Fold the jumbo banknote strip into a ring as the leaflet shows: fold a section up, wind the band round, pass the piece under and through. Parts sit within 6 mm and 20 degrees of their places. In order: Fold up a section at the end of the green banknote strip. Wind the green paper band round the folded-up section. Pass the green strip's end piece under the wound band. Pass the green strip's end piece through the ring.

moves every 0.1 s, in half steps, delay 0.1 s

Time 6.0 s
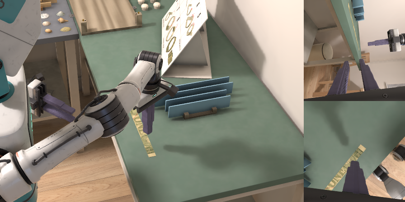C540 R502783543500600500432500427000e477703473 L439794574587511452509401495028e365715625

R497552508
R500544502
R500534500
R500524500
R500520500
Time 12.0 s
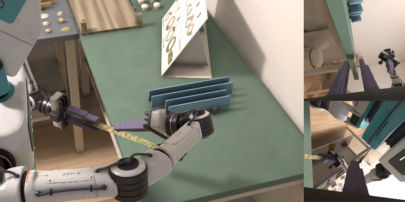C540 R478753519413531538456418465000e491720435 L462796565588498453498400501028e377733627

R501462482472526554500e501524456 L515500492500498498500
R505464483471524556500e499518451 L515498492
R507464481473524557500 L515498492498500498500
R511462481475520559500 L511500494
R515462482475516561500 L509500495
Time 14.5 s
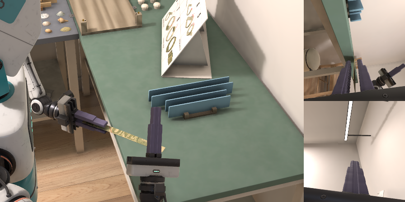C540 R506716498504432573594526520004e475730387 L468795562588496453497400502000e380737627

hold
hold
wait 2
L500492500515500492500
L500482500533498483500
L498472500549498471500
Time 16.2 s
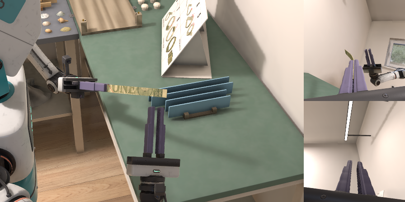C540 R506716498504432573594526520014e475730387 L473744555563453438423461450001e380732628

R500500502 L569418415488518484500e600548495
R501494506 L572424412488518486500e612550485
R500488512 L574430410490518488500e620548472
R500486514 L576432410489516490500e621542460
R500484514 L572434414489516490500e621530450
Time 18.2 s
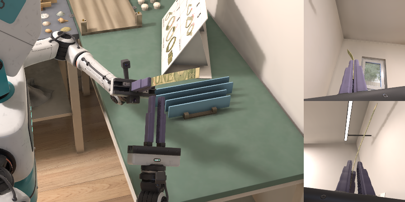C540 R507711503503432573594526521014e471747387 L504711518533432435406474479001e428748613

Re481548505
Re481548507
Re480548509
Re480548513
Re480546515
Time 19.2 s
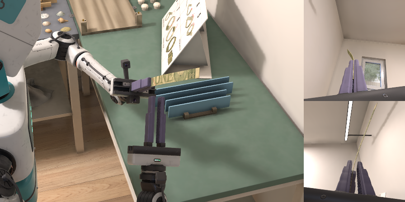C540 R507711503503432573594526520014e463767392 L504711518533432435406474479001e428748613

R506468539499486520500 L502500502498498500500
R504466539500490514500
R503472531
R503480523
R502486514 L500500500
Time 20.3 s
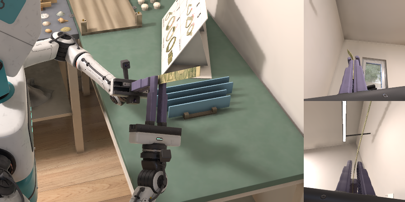C540 R508703512505432573590535527014e469766399 L504711518533431435406474479001e428748613

hold
hold
hold
hold
R498500500499504496500 L500500500500502500500
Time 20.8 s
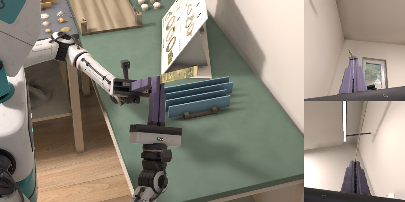C540 R508703512504432573590535528002e469765399 L504711518533431435406474479001e428748613

R492498497500518472500 L500500500498510500500
R486498496504532446500 L502500500497518504500
R484500498504538436500 L504502501497528506500
R482502499504536434500 L504502501499534508500
R484504500503532438500 L504502501503532509500e526470492
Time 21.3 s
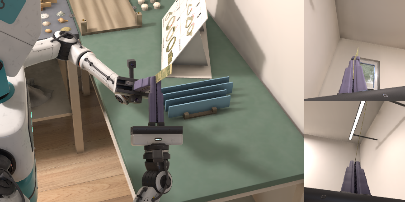C540 R505702512494431572600496504002e470767402 L504711518524431432404471495001e432745612

R486504502502528444500 L502502500505528507500
R488506502502526446500 L502502500507526507500
R490508502502524448500 L502502500511522508500
R490510502502522450500 L504502501513520508500
R490512502502522450500 L502502502515520506500
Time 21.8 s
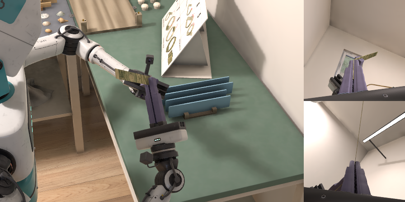C540 R501704512477438575581445479002e472766405 L505712518510438423408464517001e436738610

R491514503500522449500 L502504502517516507500
R493514505500522449500 L502504500517512507500
R493516505500520449500 L502504500519510507500
R495518503500518449500 L502504502521510507500
R495518503499518451500 L502504502521506505500
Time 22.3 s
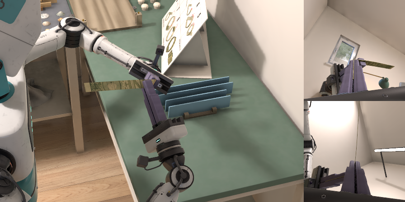C540 R499709513465452581540415466002e475762406 L506713519503452412414454522001e438729611

R497518504497520451500 L500504500519504505500e499462504
R497518504497520451500 L500504502519502505500
R499520504497518453500 L500506502522500503500
R499522504497516453500 L500508500522496503500
R501520504497516453500 L500508500522494503500
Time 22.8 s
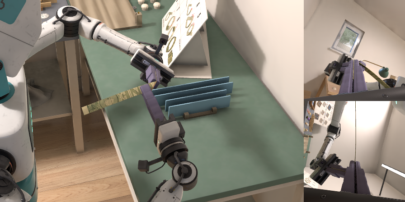C540 R499714514462471588491407466002e476759403 L506714519502471404417447514001e435720613

R501520504499518453500 L498506500520494503500
R504522503499518453500 L498508502520492503500
R506524503497518453500 L498510500520490503500
R506522503497518453500 L498510500518488503500
R506520503497516455500 L498510500516486500500
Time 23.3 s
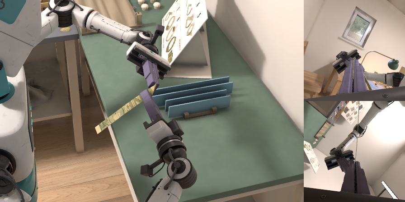C540 R500720515469489594445421473002e475757399 L505717519511489401418443497001e429713616

R508520503496516457500 L498510500516484502500
R506516503497514465500 L496508499516480513500
R504512501499508478500 L496504499513478522500
R502506500500504490500 L496500501508484515500
L500500502501496504500
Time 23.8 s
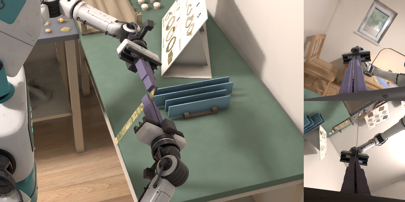C540 R501724516479499598420442482002e474756396 L504719519528505404427437475001e419707620

L502502500498510490500
R502500498500500500500 L502502500493516479500
L502502500494512483500e521514493
hold
R498500500
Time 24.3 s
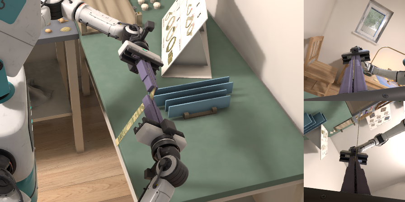C540 R501724516479500598420443483002e473755396 L505719519522500402419444482001e424710619

hold
R500500500500500502507
R499502496499500504500 L500502498496504501500
R497504493499500508500 L502502498491508505500
R497504491 L504502499492506511500
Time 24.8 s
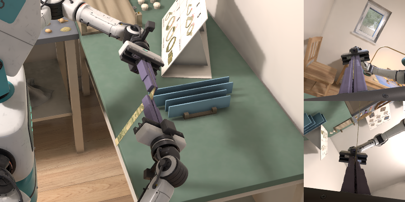C540 R501725515479500598421441483006e473756395 L505719519519498402419443485001e426711618

R497500493500498498500 L504498501496502516500
R497496495503498482500 L502498500497500518500
R500494498508500463500 L504498501495500517500
R504498499510504435500 L504498501495500517500
R510502502510506408500 L504498501497500518500
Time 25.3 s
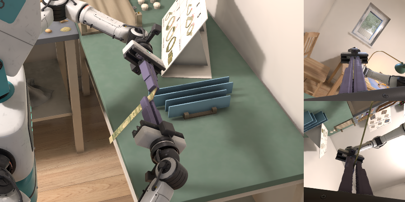C540 R501724514479500598411458481008e472757396 L506719519518496402429431490001e427711617

R514502502514502393500 L502496500498500516500
R516500502517496399500 L502496500495500517500
R512500502510496445500 L504498501495498517500
R502498502500498498500 L504498503497500518500
R496494501494498552500 L504498503497500518500
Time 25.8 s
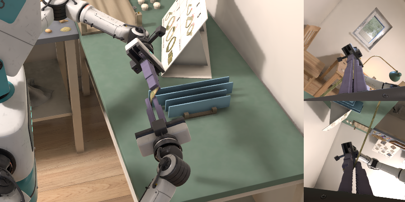C540 R504724514481504598406529481008e474760400 L507718519519495402442419492001e427709617

R496494499491496586500 L504498501495500517500
R498500500490498577500 L504498501495500517500e503490496
R496506499492500553500 L504498501495500517500
R494512499493500533500 L502498500495500517500
R492518499495500519500 L502500500498500516500
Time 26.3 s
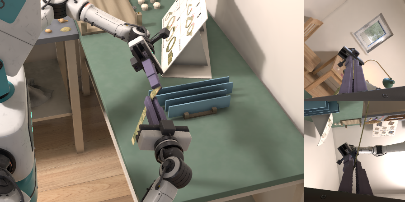C540 R503724514479499598407470480008e473758398 L508717519520495402456410496001e427708616

R494512499498500510500
L502498500500500502500
L502500500
hold
R500500500501500496500 L500500500500500502500
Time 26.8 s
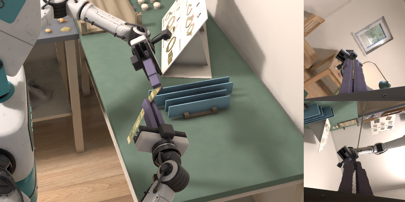C540 R502726514479499598409464480008e472759397 L508717520520495402462408497001e427707616

R498496498505500479500 L500498500499500508500
R498494498509500457500e499504504 L502498500498500512500
R504496501510500435500 L504500501496500516500
R510498502513500417500 L504500501495500517500
R514498502515500413500 L504500501498500516500
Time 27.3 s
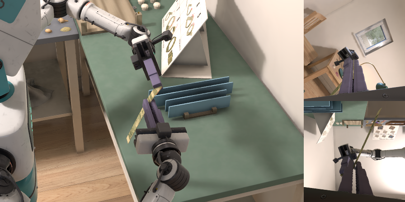C540 R503726514479501598402503479008e473761400 L509717520520495402471404499001e428706616

R512496502514498423500 L504500501498500516500
R506496501508498459500 L504500503496500516500
R502496500499500504500 L504500503496500516500
R498496500492500553500 L504500501498500516500
R494496501489500587500 L502498500498500516500
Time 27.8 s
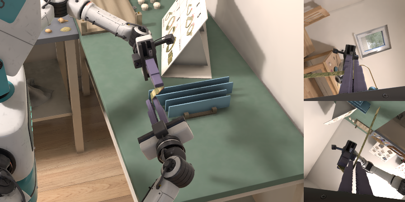C540 R505725514479503598409537480008e473761402 L510717520521495402486401502001e428705615

R496502501488500579500 L502500500496500516500
R496508499490500553500 L504500501496500516500e501490496
R496514497493500531500 L504502501498500516500
R494518499495500519500 L504500501498500516500
R496512499 L502500500
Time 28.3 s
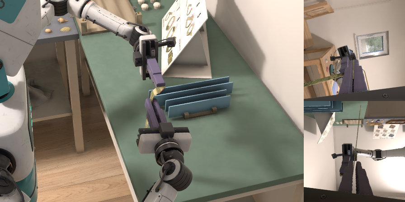C540 R503727514479499598404482479008e472761398 L510717520522495402501400505001e428703614

R500504500500500502500
hold
hold
R500500502508502471500 L502500500499500508500
R500498502515502442500 L504500503496500514500
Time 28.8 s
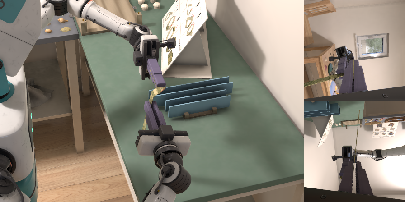C540 R503728514479499598404482479008e471762399 L511717520522495403505400506001e428703614

R504498503519502426500 L504500503496500516500
R510498503520502420500 L504502501498500516500
R512498504518502424500 L504500501498500516500
R510494502514502437500 L504500501496498516500
L504502501496498516500
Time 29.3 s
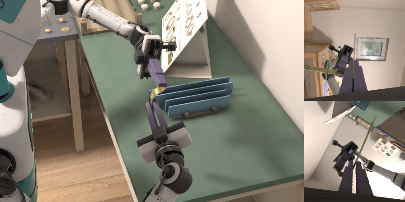C540 R505727515480497598416551484008e471767405 L512717520523495403520402509001e429702614

R500498500497500508500 L504502501498500516500
R496496499488498555500e505478479 L504500501498500516500
R494496499479498586500 L504500501495500517500
R496500497482498578500 L502502500495500517500
R498508498488500553500 L502504500498500516500
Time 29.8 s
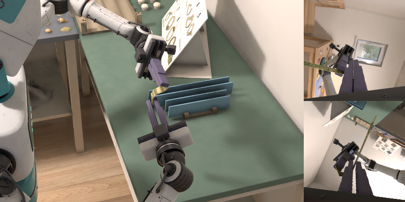C540 R504726515479499598403517480008e472762401 L513717521524495403535407513001e429701613

R498516500493500533500 L502502500498500516500
R496518499497500520500 L504500501496500514500e502506500
R498514500498500510500 L502502500499500508500
hold
L500498500500500500500
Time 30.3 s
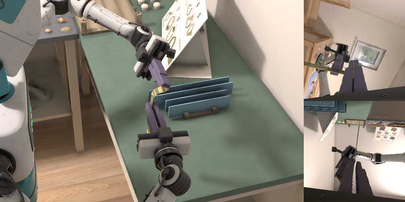C540 R504729515480498598402492480008e471763399 L513718521524496403545412515001e429702613

L500500500
R500500502501500496500 L500500500500500502500
R498498502506502477500 L502502500499500508500
R498496502513504451500 L502502500496500512500
R503496505519506428500 L502502500496500516500
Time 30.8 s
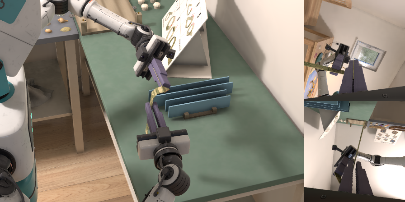C540 R504729515481497598402512481008e470765400 L514718521525496403550415516001e429702613

R509496505521508414500 L502502500498500516500
R512496504519506418500 L504502501498500516500
R510494502512504433500 L504502501496500516500e502504500
L504502503496500516500
R500496500499500504500 L502504502498500516500e499508504
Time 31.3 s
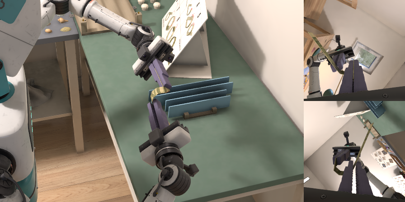C540 R506728516483495598428569491008e470769406 L514719521525497403562424519001e430701613

R498498500493498531500 L502502500498500514500
R496498497489498549500 L502502500497500510500
R494498497487496557500 L500502500497500508500
R496498497487496557500 L500500500499500508500
R498504500488498551500 L502502500498500512500
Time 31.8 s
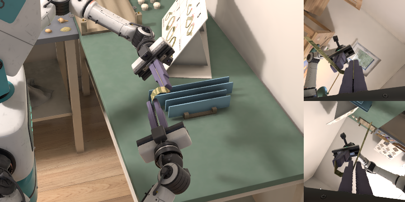C540 R505727515482497598406531484008e471765402 L515719521525497403570431520001e430702613

R500510500492500541500 L502504500498500514500
R498514500495500530500 L502502500496500516500
R498518500495500519500 L502500500496500516500
R498514500 L502502500
R500506500500500502500
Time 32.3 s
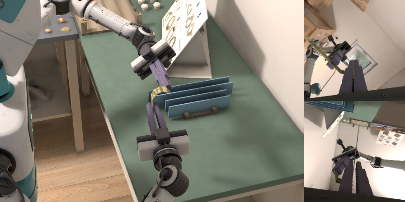C540 R505731515483498598402505483008e470765400 L515720521525498403578441522001e430701613

hold
hold
R498498500504500474500 L500500500499500508500
R498494500510502447500 L500502500498500516500
R506494503514504421500 L502504500495500517500e500502500
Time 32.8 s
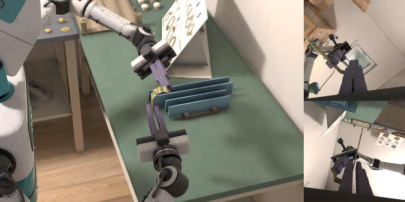C540 R504730515483497598405525484008e469766401 L515720521525498403581446522001e430701612

R513496506519508404500 L502504500496500516500e499512504
R514496504516506409500 L502504500498500516500
R508494501511504429500 L502502500498500516500
R504492501 L500502500496500516500
R498496500497500504500 L500504500496500516500
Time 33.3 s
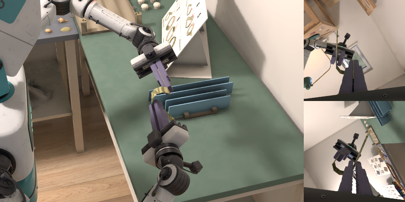C540 R507729516485497599442581494008e469770407 L516721521526499403588460524001e431702612

R496498499493498535500 L500502500498500512500
R494500497490496555500 L502500500498500510500
R494500497489496561500 L502502500499500508500
R494500497489496561500 L500504500499500508500
R496502499490498553500 L500502500496500512500e500506502
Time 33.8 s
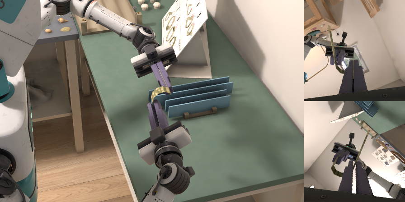C540 R506729515483499599412545486008e470767403 L516722522526500403592469525001e431701612

R500508500491498543500 L500502500496500516500
R502516500494500529500 L502504500498500516500e499510504
R502518500495500519500 L500504498498500514500
R500514500498500510500
L500500502499500504500
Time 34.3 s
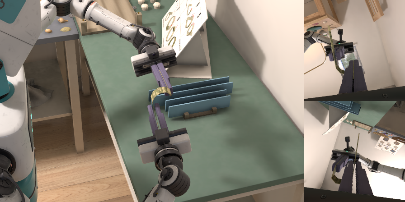C540 R506732516483499599403519483008e470766401 L516723521526500403595481525001e431703613

hold
R500498500 L500500500
hold
hold
R498498500503500478500 L500502500497500506500
R496498499507500455500 L500504500496500512500
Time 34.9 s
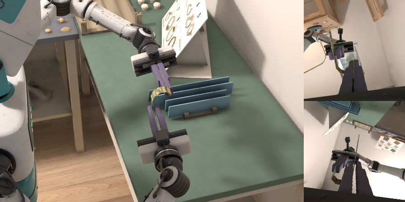C540 R506732515483499599405526484008e470766401 L516723521526500403595484526001e431703613

R502498500509500443500 L500504500496500514500
R508498501510502437500 L500502500498500510500
R512500504512502435500 L500502500499500508500
R512498504512502433500 L500502500499500508500
R510496502511502429500 L500504500496500512500
